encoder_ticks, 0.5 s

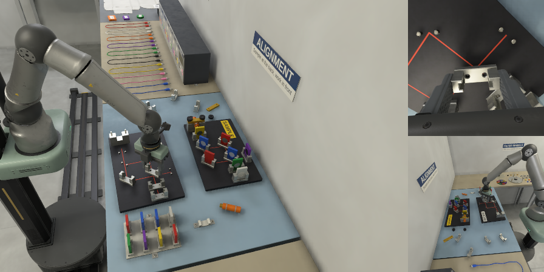R joints 50 31 24 109 -17 44 -65, 458 -249 58, 0 1 -100, 75 -66 -1, 57. Torso joints 496. Base. Camera 400 -961 869, 24 70 -67, 96 -27 7
2619,2399,2325,3284,1854,2553,1307,57,496,0,0,2048

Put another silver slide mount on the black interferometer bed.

2612,2400,2318,3292,1844,2539,1318,47,496,0,0,2048
